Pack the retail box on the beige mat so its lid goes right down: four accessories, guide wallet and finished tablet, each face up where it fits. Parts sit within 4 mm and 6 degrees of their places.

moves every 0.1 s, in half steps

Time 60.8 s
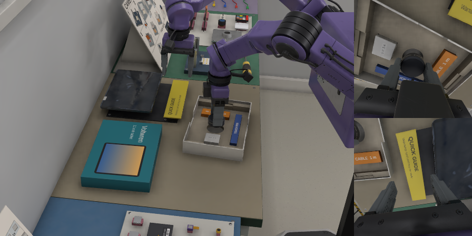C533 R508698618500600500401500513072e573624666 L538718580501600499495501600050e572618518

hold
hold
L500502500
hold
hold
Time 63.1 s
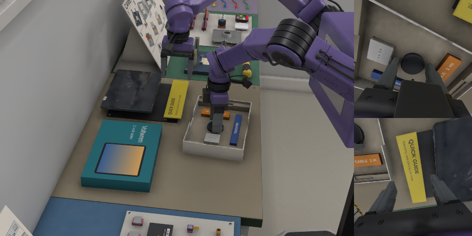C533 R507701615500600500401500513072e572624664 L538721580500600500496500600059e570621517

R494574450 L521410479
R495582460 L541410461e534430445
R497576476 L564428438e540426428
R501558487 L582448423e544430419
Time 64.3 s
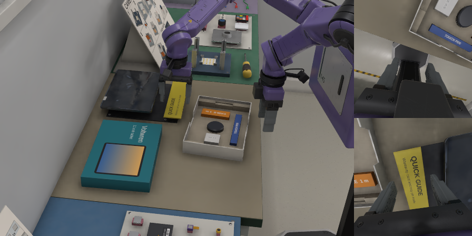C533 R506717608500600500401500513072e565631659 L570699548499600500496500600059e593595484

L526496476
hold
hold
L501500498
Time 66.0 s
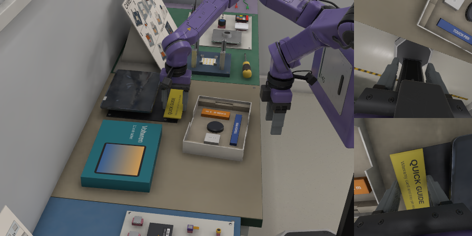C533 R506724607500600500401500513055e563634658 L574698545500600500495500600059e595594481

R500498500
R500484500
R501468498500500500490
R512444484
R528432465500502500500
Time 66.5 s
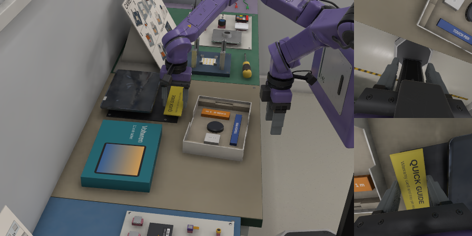C533 R507720607500600500401500513055e564632659 L574698545500600500495500600059e595594481

R550442436500504500500
R572466409500506500500
R585488391500506500500
R590498383500506500500 L500500500
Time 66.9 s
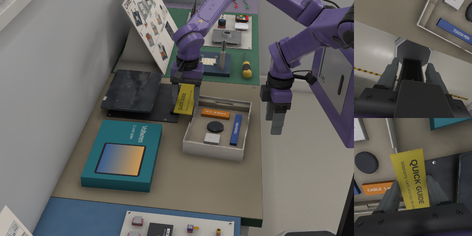C533 R516713595499600500401499516055e564627656 L574698545500600500495500600059e595594481

R591500381500506500500
R592502383499506498500
R587510390499506498500
R577520404498506499500
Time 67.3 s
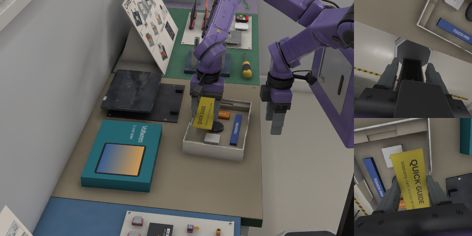C533 R531713576500600501402500519055e560625647 L574698545500600500495500600059e595594481

R554532433
R529538463
R511530487
R503518497500500500500
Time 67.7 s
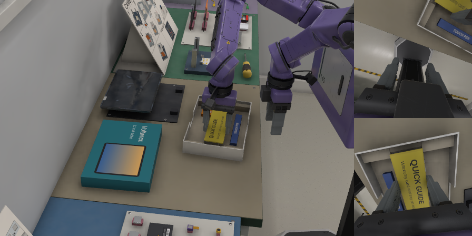C533 R537719567500600500402500521055e557627640 L574698545500600500495500600059e595594481

hold
hold
hold
hold
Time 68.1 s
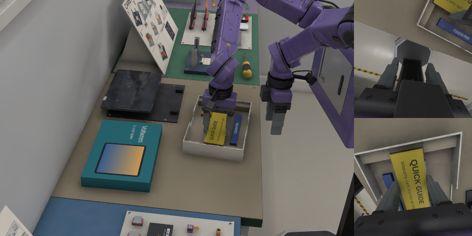C533 R538719567500600500402500521055e557628640 L574698545500600500495500600059e595594481

R498502501
R499504498
R499508498
R500510500
R500510500
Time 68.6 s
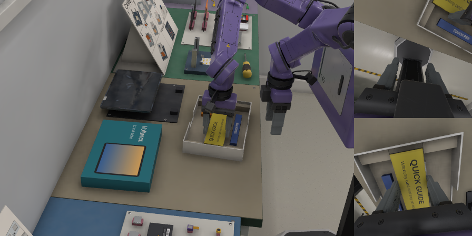C533 R537720567500600500402500521055e557628640 L574698545500600500495500600059e595594481

hold
hold
hold
hold
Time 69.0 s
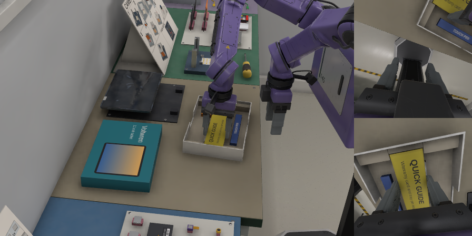C533 R537721567500600500402500521055e556629639 L574698545500600500495500600059e595594481

R500500500500502500510
R500500500500502500508
hold
hold
R500494500
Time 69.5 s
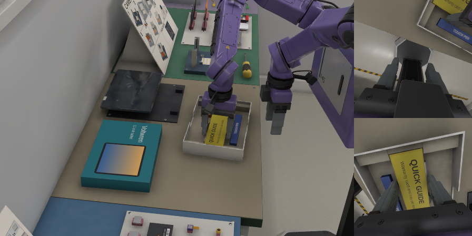C533 R537721567500600500402500522063e556629639 L574698545500600500495500600059e595594481

R500480500
R500460500
R500436500
R500428500
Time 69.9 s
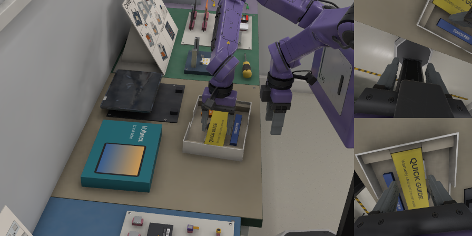C533 R537716567500600500402500522063e558626640 L574698545500600500495500600059e595594481

R502434499
R502452499
hold
hold
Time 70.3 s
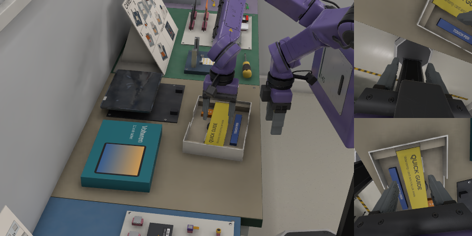C533 R538707567500600500402500522063e560622642 L574698545500600500495500600059e595594481

hold
hold
B501500499
B506500490
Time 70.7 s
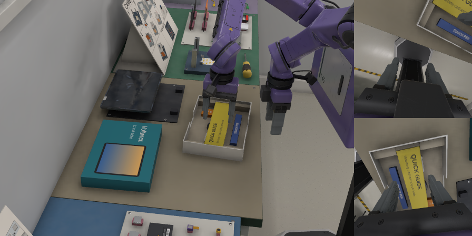C533 R537707567500600500402500522063e560622642 L574698545500600500496500600059e595594481

B516500474
R497500503 B528499454
L493502504 B538498440
B544497431
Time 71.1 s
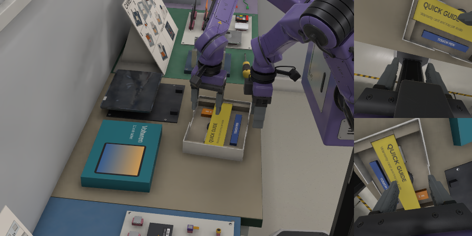C533 R527707581500600500406500534063e560622650 L560698554500600500509500600059e577594486

B545497431
B541498436
B533498448
B522499464
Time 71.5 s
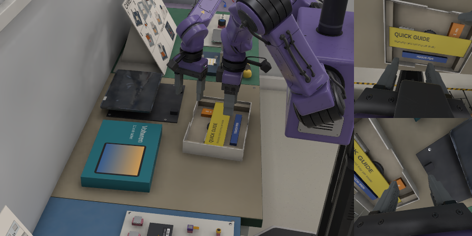C533 R517707601500600500413500550063e561622664 L545699569500600500525500597059e549594500

B511500483
hold
R505498495 L505498495
hold
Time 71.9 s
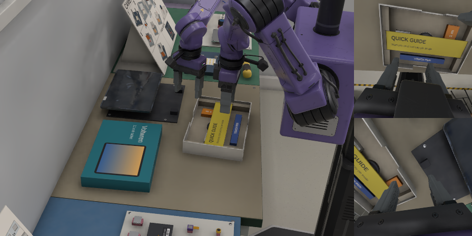C533 R516707602500600500414500551063e561622666 L544698570500600500527500596059e544594503

hold
hold
R498500501
hold
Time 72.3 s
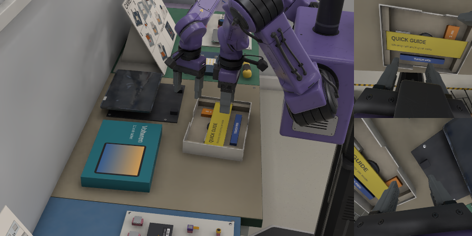C533 R516707602500600500414500551063e561622666 L544698570500600500527500596059e544594502

hold
hold
hold
R491500511500508500531 L487502506500500500535
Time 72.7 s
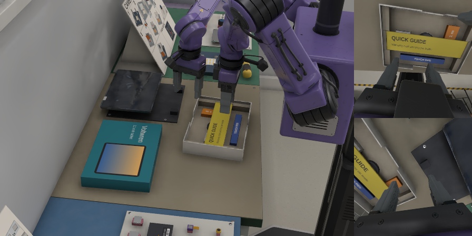C533 R516707602500600500414500551063e561622666 L544698570500600500527500596059e544594502

R478500525499518498500 L470502513502498499500
R454500550497536497500 L443506526504496499500
R433500573495552495500 L415510538506494498500e461528517
R416502592494566493500 L391514549506494498500e449538525
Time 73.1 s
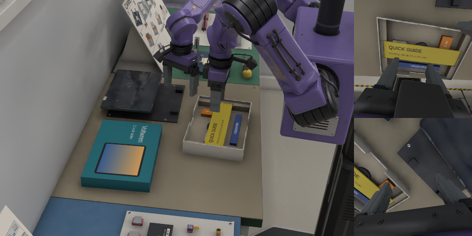C533 R509707610502600498426503567094e561624668 L535699574501600502525498597059e541596504

R407500603494574493500 L376514556506494498500e444546528
R402500609492578494500 L371516557506494500500e445552534
R402500611493578496500 L369516558506492500500e446556536
R400500611491580498500 L369516558508492500500
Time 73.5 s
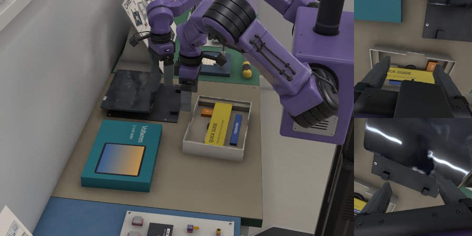C533 R493707627504600492461508592094e561628671 L514702583502600505521495598094e532604509

R400500611491578498500 L367514560508492500500
R405504606492576500500 L367514558508492500500
R413508597494568500500 L367514558509494502500e458572551
R436516574496552501500 L367516558509492502500e461578555
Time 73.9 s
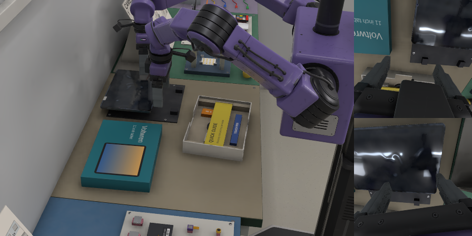C533 R478708644501599487501513599094e558634670 L493704593502600509517491598094e525614517

R455522548496534501500 L369516558509492502500e464588562
R477520523499518502500 L376518556508492500500
L388520552508494500500
L416526540
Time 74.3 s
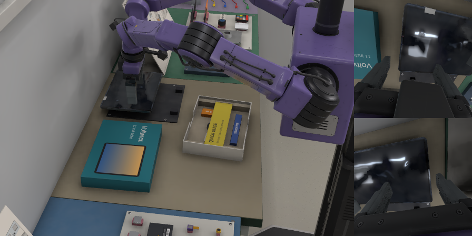C533 R474711648498599486512515598094e556638669 L473707602503599513513487598094e519629527

L445528526
L473522514503498503500
L489512505
hold
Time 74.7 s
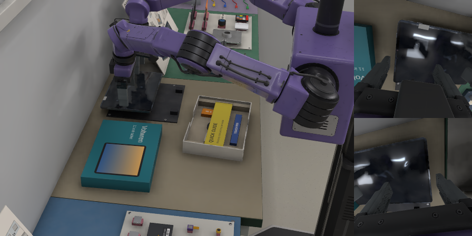C533 R474711648498599486512514598094e556638669 L468711604502599514512486598094e519637533

hold
hold
R499510498 L500510500
R499520496 L500520500
R498532494 L501530502
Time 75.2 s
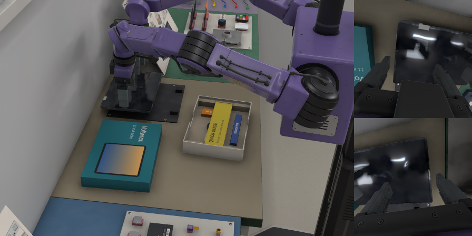C533 R474712648498599486512514598094e556639669 L468712604502599514512486598094e519637533

R498534494 L501532504
R498534494 L502532506
R500528494 L502528506
R499518490 L500518508
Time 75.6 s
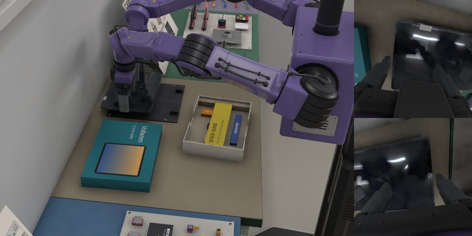C533 R474717647498599486512514598094e555641668 L468717605502599514512486598094e519640534

R499510488 L501508510
R498502486 L502502514
R498498486 L504500513
R499488488 L504490513
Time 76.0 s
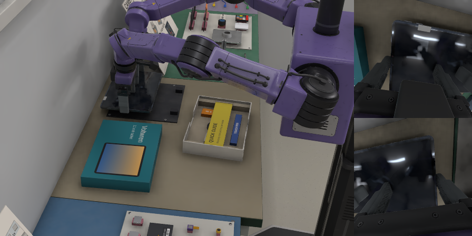C533 R473718646498599487513514598094e554642668 L468718606502599513512487598094e519641536

R502476485 L505478511
R512462478 L516464504
R528456467 L530456496e497456468
R552464454 L553464481
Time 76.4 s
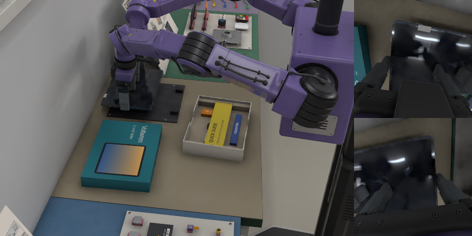C533 R475714645498599488513513598094e555639669 L469715605501599512512488598094e519638535

R572478440496502499500 L572476467504502499500
R587492432 L588488459
R595496425496502499500 L595494452506504498500
R599496424496502499500 L598496451506504498500e512434426
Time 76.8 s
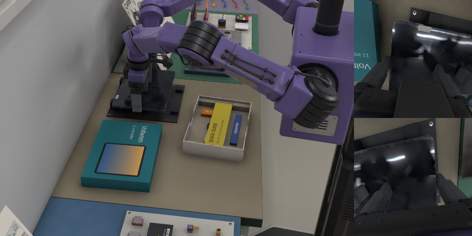C533 R486713638498599488514512598094e562634675 L481713597501599512514488598094e520626524

R599496422 L600496449e515442429
R599496422494502500500 L600494449506504498500e519446434
R599496422 L598496449e522450440
R599496424494502500500 L598494451506504498500e526452445
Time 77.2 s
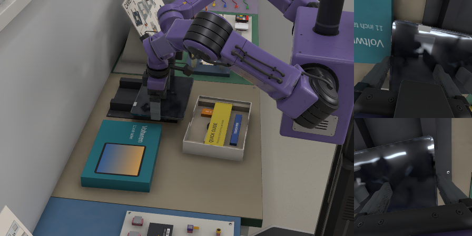C533 R502713627498599488516512598094e568631679 L495713587501599512516488598094e523616513

R600496426496502499500 L598496451e527456449
R599498424 L598494451504504499500e530458452
R599498424496502499500 L598496451
R597498425 L598496451506504498500
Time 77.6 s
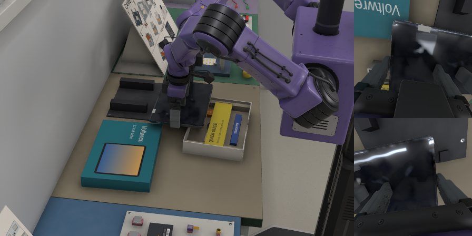C533 R518713617498599488518512598094e572628681 L510713578502599512518488598094e528609506

R597498425494502502500 L597496452506504498500
R596498427494502502500 L595496454e534466459
R592496428 L593496455506504498500e535470461
R583496435 L585496462e532476466
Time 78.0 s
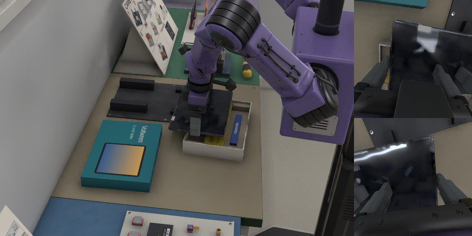C533 R533713608497599489520512597094e573626681 L525713568502599511520488597094e534603500

R571496443494500500500 L572496469
R553498454 L555496480506502498500
R537498462 L538498489
R520498474494500502500 L523498500
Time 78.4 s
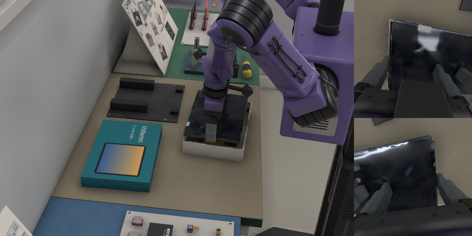C533 R543713601498599489521512597094e572625680 L535713562502599511521489597094e538599496

L512496507
hold
hold
hold
R497500488 L502500514
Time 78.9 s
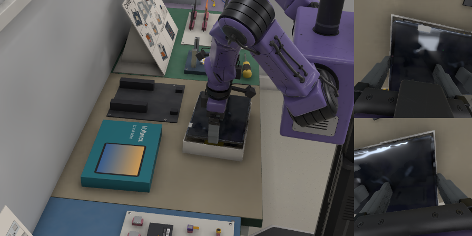C533 R545713600498599489521512597094e572625679 L536713561502599511521489597094e539599496

R495504489494498502500 L502504514
R495508489 L501508512
R495510491e495502497 L501510512
R498512492496498501500 L503510510504498499500
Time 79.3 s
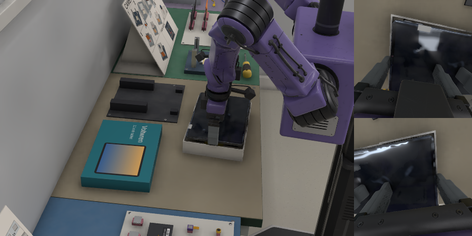C533 R544715600498599488521512597094e571625679 L536715561503599511521489597094e539599497

R498510494501498502500 L502508508502500499500
R498508494504500501500 L502506506496500501500
R499506496508500500500 L500506506494500502500
R499504496510500499500 L501504504490500503500
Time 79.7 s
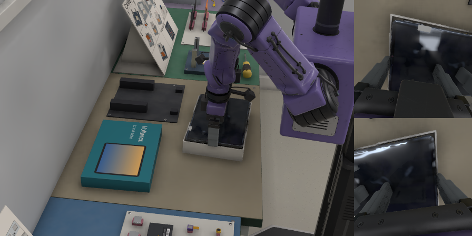C533 R544716600498600491521509597094e569624677 L536717561502600508521491597094e538599501

R499506498512500499500 L502502506490500503500
R499506498514500498500 L501504504488500503500e500498531
R499504498512500497500 L501504504488500503500
R499502498508500498500
